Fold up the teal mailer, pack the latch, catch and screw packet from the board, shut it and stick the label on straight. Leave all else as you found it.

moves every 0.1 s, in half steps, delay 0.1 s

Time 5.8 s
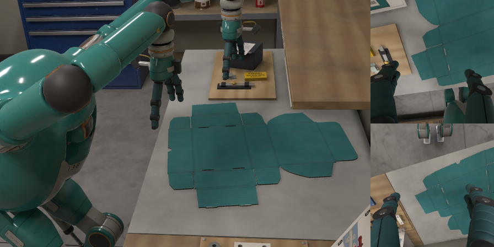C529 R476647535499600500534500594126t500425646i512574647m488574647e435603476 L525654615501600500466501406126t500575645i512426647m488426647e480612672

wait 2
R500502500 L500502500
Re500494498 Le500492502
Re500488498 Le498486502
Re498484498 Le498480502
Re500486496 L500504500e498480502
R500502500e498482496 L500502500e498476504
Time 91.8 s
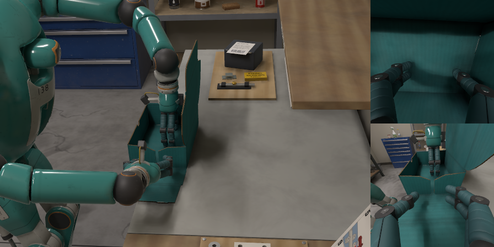C529 R465686534516534593599499484054t500464646i512535646m488535647e384649476 L477695585501600498517501599080t500549646i512453646m488451646e450621654

hold
Li500490501
Lm500503501
hold
R498500494492494492500 Lt500497500
R489496485482484473500
R483492479474476460500 Li500489500m500503500
R479492477472474458500
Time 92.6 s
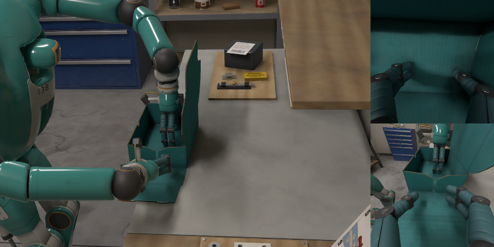C529 R462685531513542590598481495054t500464646i512535646m488535647e382646474 L477695585501600498517502599080t500549645i512453647m488451647e450621654

R481490477473474456500
R481492477473474456500 Lt500497501
R479492477472474458500
R479490477472474458500e471468476 Lm500504500
R479492477472474458500e469466476
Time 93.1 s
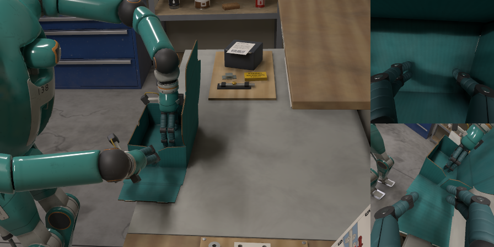C529 R456682525513560579581448527054t500464646i512535646m488535647e376639468 L477695585501600498517502599080t500549645i512453646m488451646e450621654

R479492477473474456500e465468478
R479492479475474456500e461470480 Li500489501m500504501
R479492479475474456500 Lm500503501
R479498477474476460500 Li500488501
R481504475476478463500 L498534502
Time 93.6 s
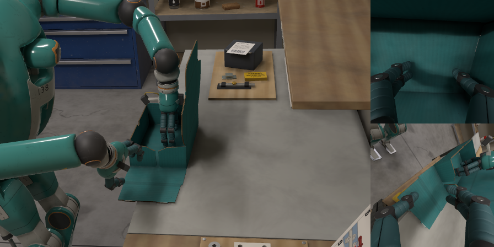C529 R449680519522572566546433558054t500464646i512535646m488535647e365631463 L477695585501600498517502599079t500549645i512452647m488452647e450621654

R484526471482484471500 Li500488500
R490558467489490485500
R496574472496496494500
R501572484
R504556502
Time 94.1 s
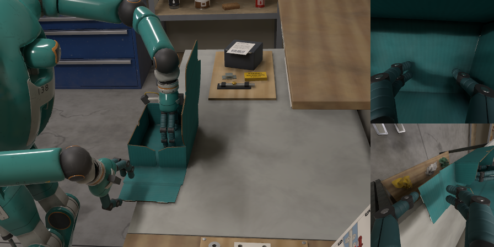C529 R446693513527574562530433568054t500464646i512535646m488535647e359635463 L477695585501600498517502599079t500549646i512452647m488452647e450621654

R507534520
R508514533
R508506539
R508502531 Lm500502500
R507502516 Li500488499
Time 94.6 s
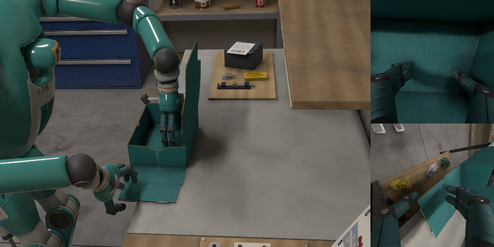C529 R447698520527574561530433568054t500464646i512535646m488535647e362640465 L477695585501600498517502599079t500549646i512452647m488452647e450621654

Lt500498501
hold
hold
R502502500 Li500497500
R502498500t500504500i500496500m500496500 Lt500496500i500498500
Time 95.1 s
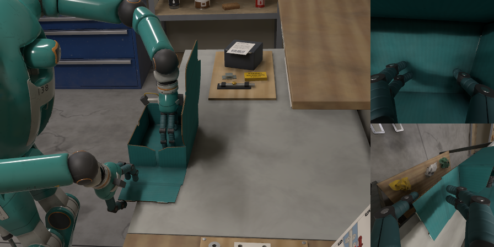C529 R448698521527574561530433568054t500464646i512535646m488535647e362640465 L477695584502600499517501599085t500551646i512442646m488454646e450621653

R502476498504498498500t500504499i500497500m500497500 Lt500493500i500505501m500502501
R504450498510494497500t500512498i500491499m500491499e496478492 Lt500489500i500510501m500506501
R506438498512492497500t500503500i500498500m500498500 Lt500483499i500514501m500510500
R508436500514492495500t500508498i500494499m500494499 Lt500480499i500517501m500512500
R512442507516492495500t500513497i500491498m500490498 Li500515501
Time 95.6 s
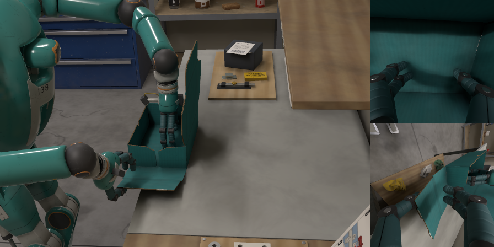C529 R448685521527568569525426563041t500471645i512530646m488529646e361636464 L477695584502600498517501599081t500548645i512445646m488456646e450621653

R517442515520492493500t500520493i500486496m500485496 Lt500485500i500513502m500508501
R523444521522490493500t500515495i500489497m500489497 Lt500491500i500509501m500502501
R525448525522490493500t500511497i500490498m500490498 Lt500497501i500509501m500498501
R526452532524490493500t500503501i500496501m500496501 Lt500500501i500507501m500496501
R528460540524490493500t500486506i500507504m500507504 Lt500502501i500506501m500495501
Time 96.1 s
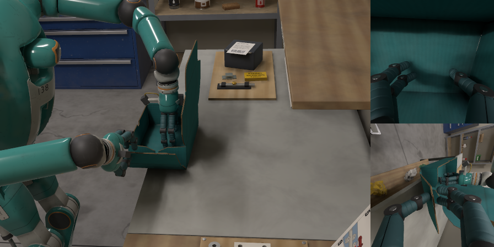C529 R453669527524551583514414549008t500489640i512515643m488514643e366640466 L478695584502600498517502599070t500543645i512448646m488461646e450621653

R529468546524490493500t500483507 Lt500503501m500493501
R531472550524490493500t500482505 Lt500503501i500504501
R531482554522490495500t500489503e542534529 Lt500504501m500492501
R533488558522490497500t500494501i500501500e546532533
R533496560520492497500t500498500 Lt500505501i500503501
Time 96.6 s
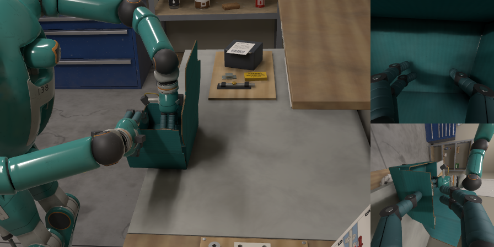C529 R460662541518531594506405530037t500469647i512523647m488522647e377650473 L478695584502600498517502599071t500543645i512449646m488461646e450621653

R533502560518494497500t500501500 Lm500491501
R531512558516496497500t500503499
R529518552516498497500t500505499
R522526527512500499500t500505499
R514530499t500504499
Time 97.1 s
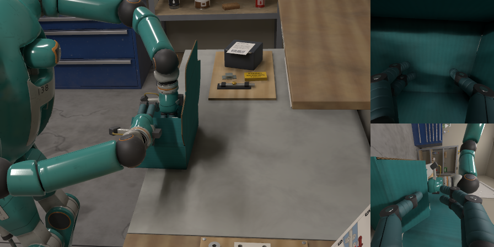C529 R467664554515516598502401516031t500474646i512523646m488522647e385659484 L478695584502600498517502599071t500543645i512449646m488460646e450621653

R506526470500502500500
R501522456494502500500t500499500
R498516466484502499500
R501512484474500496500t500497501e498466472
R504508496466500494500t500496501
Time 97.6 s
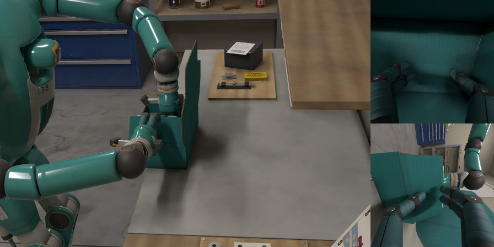C529 R467669546516525595501403525027t500478645i512523646m488522647e384656481 L478695584502600498517502599071t500543645i512449646m488460646e450621653

R506504500464502494500
R506504504464504494500
R506506506464504494500t500498501
R506506504462504494500t500501500
R506506504462506494500
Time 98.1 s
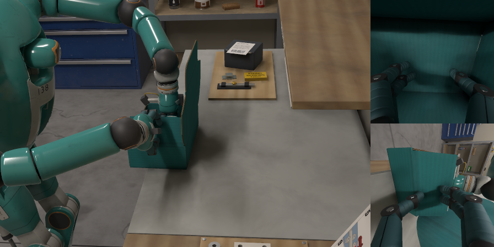C529 R468670547521555581497417556031t500475646i512523646m488522647e386645475 L478695584502600498517502599071t500543645i512449646m488460646e450621653

R506506504464506494500
R506506506464506494500
R508508504464508494500
R508510504464508492500
R508512504464508492500
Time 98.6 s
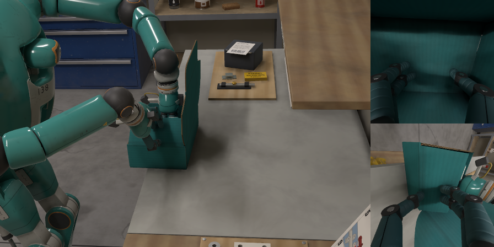C529 R469672547530576557497441581030t500476646i512523646m488522647e390635473 L478695584502600498517502599071t500543645i512449646m488460646e450621653

R510516505466510492500t500497500i500502501m500504500
R510526503471510486500i500503501
R512538505475508483500t500496500i500504501m500504500
R514548507477508481500t500497500i500504500m500503500
R516554509479508481500
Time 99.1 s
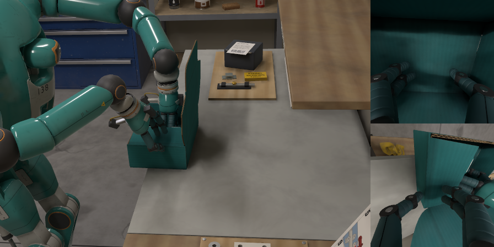C529 R471679547545583533498464593038t500472646i512528647m488527647e394636475 L478695584502600498517502599072t500543645i512449646m488460646e450621653

R513550511479508487500e515528521
R510540509478510495500
R510532507478512499500
R510528505478512501500i500497500
R510528503478512503500
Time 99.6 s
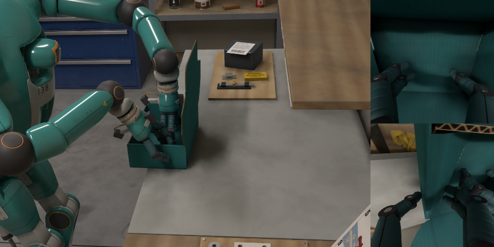C529 R473688549552584513505482598042t500471646i512531647m488528647e400642482 L478695584502600498517502599072t500543645i512449646m488460646e450621653

R508526502480512503500i500496500
R506518502488508503500
R504510500i500496500
R502508498498500502500
Ri500496500
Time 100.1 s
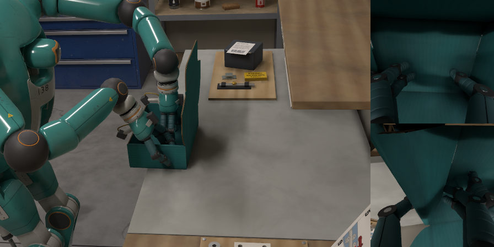C529 R474691549552586502511492599041t500470646i512529647m488528647e404643486 L478695584502600498517502599072t500543645i512449646m488460646e450621653

Rt500501500
hold
hold
Rt500501499i500498499
Rm500498500
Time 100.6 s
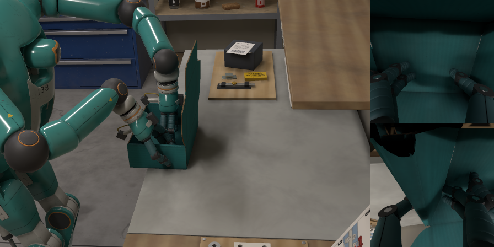C529 R474691549551586501511492599040t500471645i512527647m488528647e404644486 L478695584502600498517502599072t500543645i512449646m488460646e450621653

R504504498498502502500t500501500i500499500m500494500
R506506496494504502500t500499500i500500501
R506506494492504502500m500494499
R506506494492504502500t500499500i500499500m500494500
R504504494492504502500t500501500i500498499m500498499
R504504492492504502500t500511497i500490497m500491497
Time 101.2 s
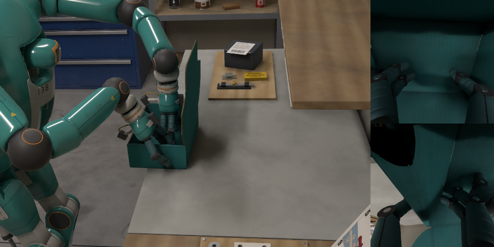C529 R474692548550586495514497599038t500470645i512529647m488522647e406644489 L478695584502600498517502599072t500543645i512449646m488460646e450621653

R504504492492506502500t500521493i500483495m500485494
R504504492492506502500t500524491i500480494m500481493
R502504492492504502500t500516494i500486496m500485495
R502502494494504502500i500487497m500485496
R502502492t500516494i500485496m500483494
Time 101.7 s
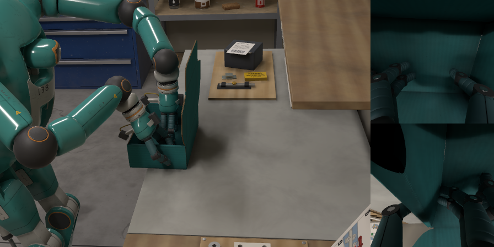C529 R474692547549586488517504598020t500482642i512521645m488517645e408644491 L478695584502600498517502599072t500543645i512449646m488460646e450621653

Ri500484495m500482494
R503504490
R503504490
R501504488506496498500
R501502488516490497500
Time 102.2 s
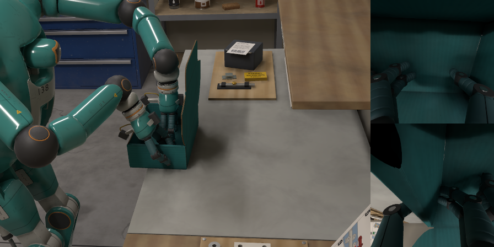C529 R474692547549586488517504598019t500482643i512521645m488517646e407644489 L478695584502600498517502599072t500543645i512449646m488460646e450621653

R501502486524486497500
R499500486528484498500
R499498490526484498500t500515494i500482494m500479492
R498498492524484495500i500483494m500478491
R498496494518488497500t500513495i500484494
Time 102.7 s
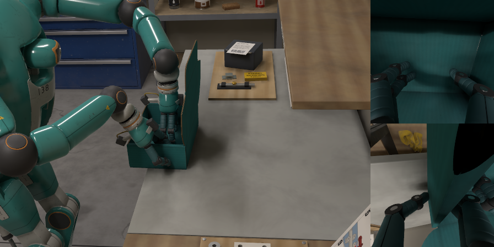C529 R474692545552584513504482598009t500488641i512515645m488513646e396642479 L477695584502600498517502599072t500543645i512449646m488460646e450621653

Rt500513495i500487495m500481492
Rt500513494i500489496m500482492
R502496500502500500500t500514494
Rm500481491
R502498502494504500500i500489496
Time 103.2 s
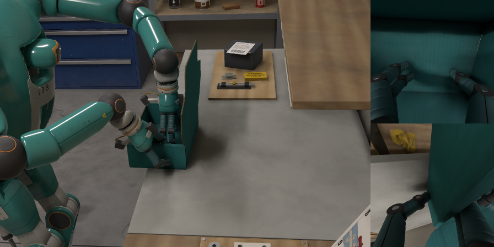C529 R474692545552583520501476597004t500489642i512511644m488510646e395642478 L477695584502600498517502599072t500543645i512449646m488460646e450621653

R502498504482510501500t500515493i500488495m500480490
R504500504476514505500
R506502504474516504500
R506504504474518504500t500514494i500491497m500482492
R506504504474518504500t500516492i500490496m500481491
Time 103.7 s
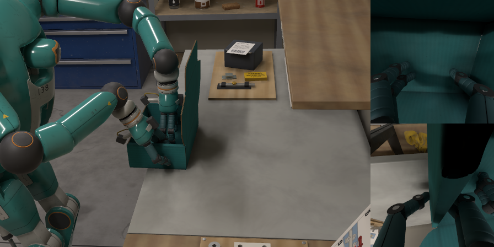C529 R474692545550586496513497599004t500488643i512510644m488509645e404643486 L477695584502600498517502599072t500543645i512449646m488460646e450621653

R506504502482512503500t500517492
Rt500518491m500481491
R504504498506496500500t500519491i500491497
R504502496518488497500
R502502494528484496500
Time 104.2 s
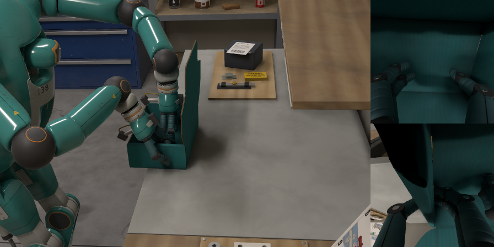C529 R474692546550586493515500599004t500488643i512509644m488508645e405643487 L477695584502600498517502599072t500543645i512449646m488459646e450621653

R502500494530484496500
R502500494528484496500
R502500496526484496500
R502498496518490497500t500517491i500489495m500479489
R502498498508496498500
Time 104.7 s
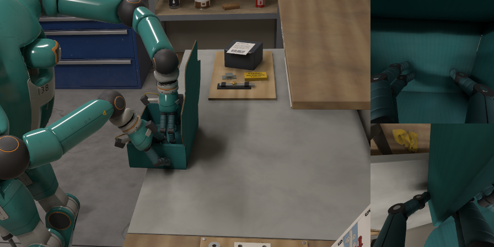C529 R474692545552583519501477597004t500489643i512511646m488510647e395642478 L477695584502600498517502599072t500543645i512449646m488460646e450621653

hold
hold
R502502500512492499500t500515493
R502504498524486497500t500512494i500491496m500481490
R500508496526486498500t500507497i500495498m500485493
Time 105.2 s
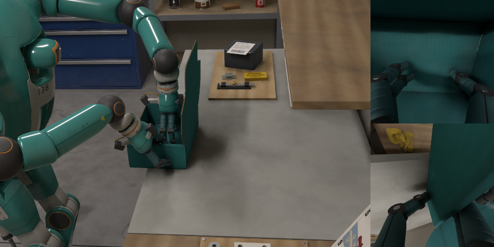C529 R474692545552580529495468595004t500490643i512511646m488510647e391641475 L477695584502600498517502599072t500543645i512449646m488460646e450621653

R500512496522488497500i500495498
R500516498
R500522498t500509497i500493497m500484492
R500526498t500510496i500491497m500484491
R500530498t500509497
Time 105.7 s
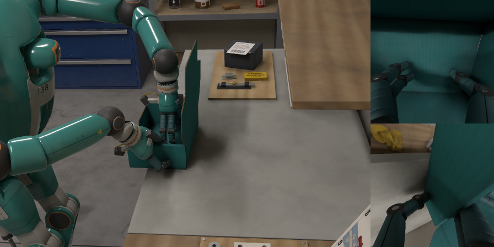C529 R474692545552576538491460591005t500489642i512513645m488510647e388641474 L477695584502600498517502599072t500543645i512449646m488459646e450621653

R500534498504496500500
R500536498t500510497i500490497m500487494
hold
hold
R498534498502496500500
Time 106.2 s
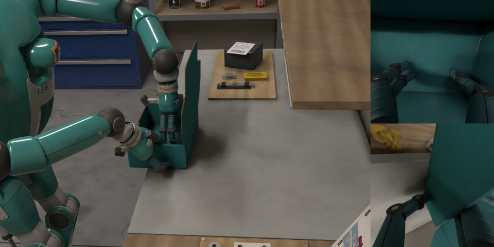C529 R474692545552576539491460591005t500489641i512513645m488510647e388641474 L477695584502600498517502599072t500543645i512449646m488459646e450621653

Rt500507498i500492498m500490496 L498532508
R500526498t500502500i500497500m500497499 L498520508
R500518498t500499500i500501500m500501500 L500508508
R500510498t500498500i500502500m500502500 L500496504500500500500
R500502500500498500500t500496501i500502500m500503500 L502486500500502496500
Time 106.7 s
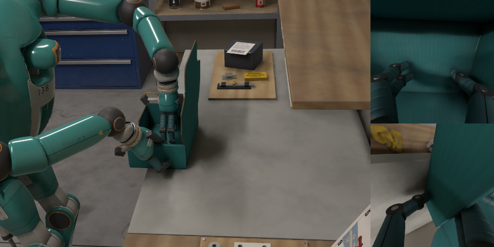C529 R474692545551576539491460591009t500488641i512517645m488512647e388641474 L477695585501600498517501599077t500546646i512450647m488455647e450621654

R500498500496500500500t500495501i500502500m500504500 L509482488499504488500t500502500
R500496500492504502500t500484503i500512501m500516499 L513486483497504482500t500502500
R500496502490506503500t500484503i500510501 L515494477495506476500m500499500
R502494502490506503500t500489503i500508501m500512499 L519500475494508474500
R500492500490506505500m500505500 L520502473494508472500
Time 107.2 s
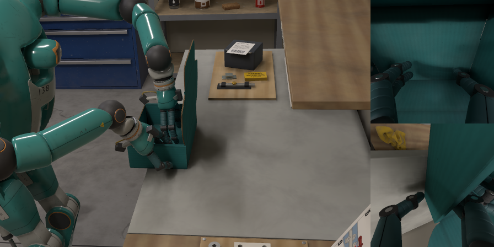C529 R475690545551580531495466594037t500472644i512526646m488527647e391640475 L482690580520598494522501598080t500549646i512451647m488453647e450618654

R498486500490506507500t500499501m500501500 L519502475494508472500
R492472498491504510500i500501500 L519502477495506478500e501494490
R486460495493504514500 L521504483497504484500
R484450493493504518500 L527504490
R484446495495504520500 L532504494
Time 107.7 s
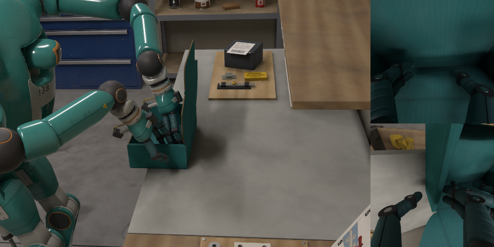C529 R472680544544587523502473596039t500471645i512527646m488528647e397633475 L488690574537592490527500596080t500549646i512451647m488452647e450617651

R484448491493504520500 L538504496500498500500
R487454487491502521500 L542506496
R491466483488502527500 L542506496500498500500
R495474482486502531500 L544504499
R497480482484500531500 L544504497500498500500
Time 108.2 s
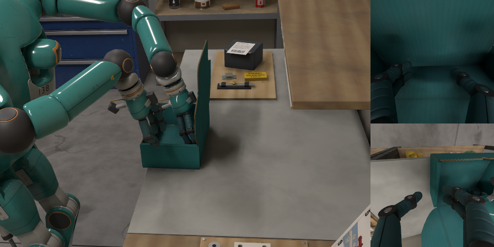C529 R468668540525596514510483598039t500471645i512527646m488528647e404623478 L499690573537592490525500597080t500549646i512451647m488452647e450618646

R497484478482500531500 L542504496500496500500
R497486478482500533500 L534504496
R497486480482500531500 L526502498
R499492488489500519500 L508498500
L492492502t500496500i500503500m500504500
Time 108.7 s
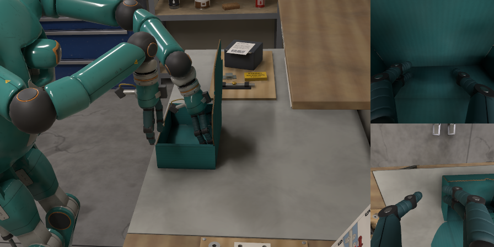C529 R467664535499600501512500599039t500471645i512528646m488528647e414618485 L507690573537593491524500597080t500549646i512451647m488452647e448619641

L478478503t500488500i500511500m500511500
L472460502m500512500
R500502500 L474440504i500511500m500512500e509458525
L475428509500498502500t500490500i500512500m500512500e507450524
L473432520500498506500t500497499i500503499m500502499
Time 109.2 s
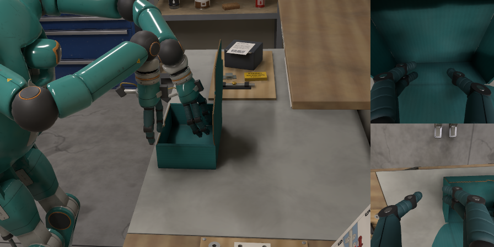C529 R467664535499600500512500599039t500471645i512528646m488528647e414618485 L501677574537592491523500597054t500537646i512464647m488466647e450611648

L470446536501498510500t500489498i500507499m500507499
L466464560503496514500t500495500i500505500m500503500
L463474578503494520500t500494499i500506499m500506499
L461486592505492524500t500500501i500502500m500502500
L458490594505494524500i500501500
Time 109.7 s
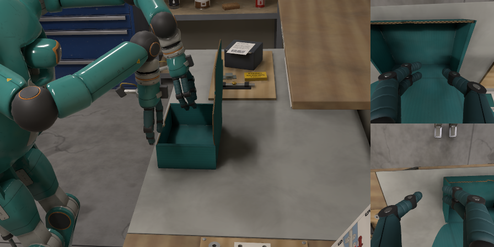C529 R467664535499600500512500599039t500471645i512528646m488528647e414618485 L491667591524597494519501598038t500528645i512472646m488473646e451605664

L458490596505494524500e489486578
L458490596505492524500e484484575
L460490596505492524500e480488573
L463490588505494522500
L475498557503496516500
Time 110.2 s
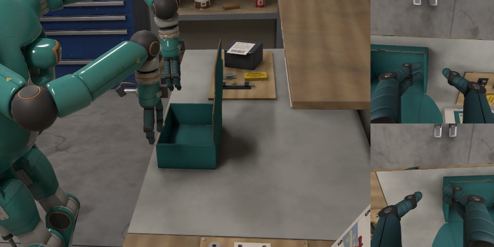C529 R467664535499600500512500599039t500471645i512528646m488528647e414618485 L480664616504600499513501599040t500529646i512472646m488472646e446601685

L491498519
hold
hold
hold
hold
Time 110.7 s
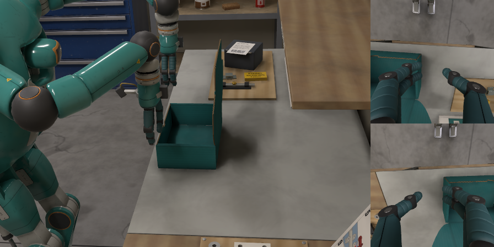C529 R467664535499600500512500599039t500471645i512528646m488528647e414618485 L479664619501600499512501599040t500529646i512472646m488472646e446601687

R498498500 L500500500
R496498500 L500498502
hold
hold
hold
R467500474 L515522545t500499499i500501500
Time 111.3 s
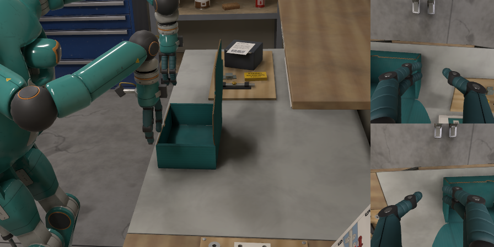C529 R467664535499600500512500599039t500471645i512528646m488528647e413618485 L479663619501600499512500599040t500529646i512472646m488472646e446601687

R433500446 L529544592
R418500433 L533552616t500499500
R420500433 L533550614
R420502433 L535552612e469512550
R422502435 L532548602e474508541
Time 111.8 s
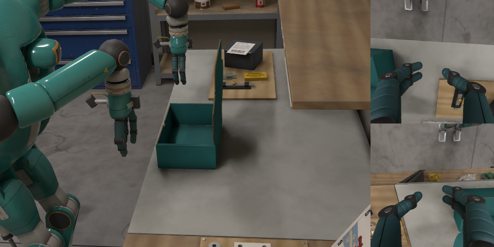C529 R447664519500600500512500599039t500471645i512528646m488528647e393613469 L488676647501600499512500599038t500528646i512473646m488472646e438606702

R422500433 L520528565
R426500438e404440466 L507510524
R454498461
R483500485500502502500 L500500498
hold
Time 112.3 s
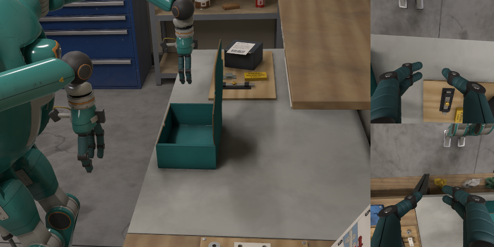C529 R432664507499600500512500599039t500471645i512528646m488528647e374603462 L491680655501600500512500599038t500528646i512473646m488472646e436607706

hold
hold
hold
hold
L498500498
hold
